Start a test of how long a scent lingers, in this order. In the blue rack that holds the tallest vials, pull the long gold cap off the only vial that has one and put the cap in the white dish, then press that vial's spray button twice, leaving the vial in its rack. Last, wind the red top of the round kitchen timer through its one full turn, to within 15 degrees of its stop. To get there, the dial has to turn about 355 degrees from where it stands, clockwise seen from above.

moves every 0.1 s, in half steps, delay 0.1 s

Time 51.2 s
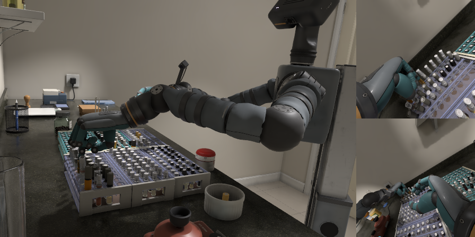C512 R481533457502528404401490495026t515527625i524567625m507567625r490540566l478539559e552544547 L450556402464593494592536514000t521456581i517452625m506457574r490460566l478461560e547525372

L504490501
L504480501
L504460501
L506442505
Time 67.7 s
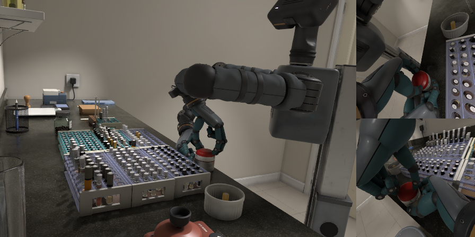C512 R524577464561559447434500424036t515512625i515581625m506545562r490543556l478542551e543508545 L526564462499600501415499553041t514480624i524425625m507422629r490460566l479461560e514510413

L502518501497546497500i500503500m500505498e495480535
L502508501t498495500m500506498e499492514
L503486500e503474505
L504476501498502499500m499506498e505468507
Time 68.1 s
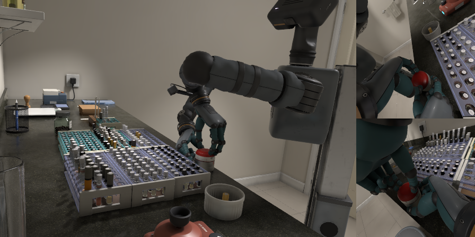C512 R524577464561559447435500424036t515512625i515581625m506545562r490543556l478542551e543508545 L526564462499600500434499575040t514480624i524426625m507423627r490460566l479461560e513503421

L504482501t500498500m499505498
Lt502503500i500499500m499500499
Li500499501
Lt502503500m500498500
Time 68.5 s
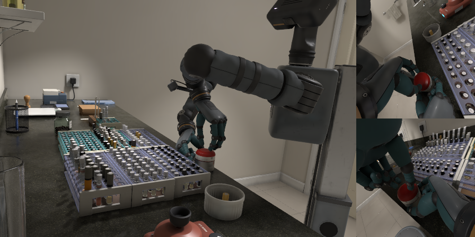C512 R525577464561559447435500424036t515512625i515581625m506545562r490543556l478542551e543508545 L526561462500600500435500576034t513477624i524428625m506429625r490460566l479461560e514499421

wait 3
L503500500
hold
hold
L503500500500462500500
L503500500502422501500e508506455
